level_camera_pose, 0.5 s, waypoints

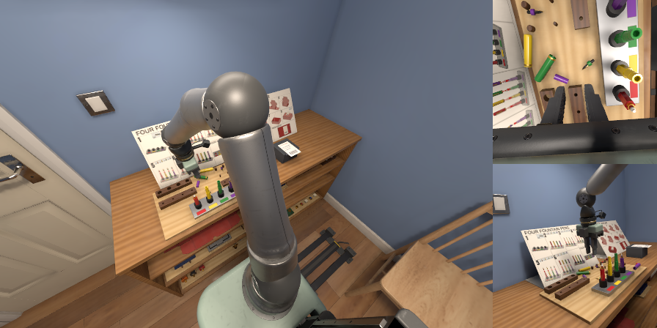R -218 541 475, 8 99 14, 48 8 -88, 26. Base. Camera 689, 0 71 70, 100 0 0
R446635369508599514548508412026 B500500500

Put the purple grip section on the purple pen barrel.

R441646375506597524589506455026
